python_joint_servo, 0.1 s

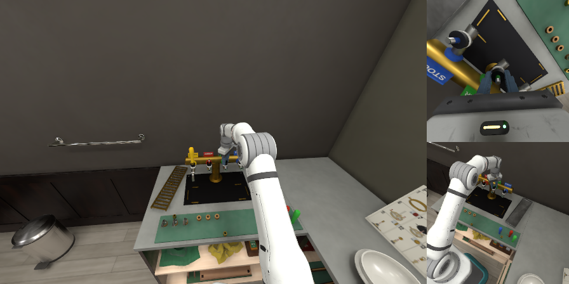R joints -15 48 66 0 66 132, 711 178 227, 0 0 -100, -89 45 0, 29. Torso joints 552. Base. Camera 13 162 806, 84 11 -53, 13 -99 0
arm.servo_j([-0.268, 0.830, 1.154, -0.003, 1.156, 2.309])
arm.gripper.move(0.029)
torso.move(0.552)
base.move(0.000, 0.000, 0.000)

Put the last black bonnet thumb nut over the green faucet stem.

arm.gripper.move(0.044)
